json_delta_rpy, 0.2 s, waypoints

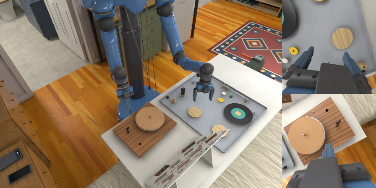R 594 -255 158, 47 1 -88, 2 -100 0, 0. L 663 224 90, 15 -5 -99, -31 -95 0, 94. Base. Camera 1370 -402 1109, -65 19 -73, 35 94 -6

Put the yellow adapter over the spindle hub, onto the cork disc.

{"right": {"position": {"x": -19.4, "y": -1.6, "z": 8.4}, "rotation": {"roll": -0.3, "pitch": -2.7, "yaw": -2.0}}, "left": {"position": {"x": 3.3, "y": 50.1, "z": -4.5}, "rotation": {"roll": -0.3, "pitch": -1.5, "yaw": 11.0}}, "base": {"forward": -0.1, "left": -0.1, "turn_left": 0.0}}
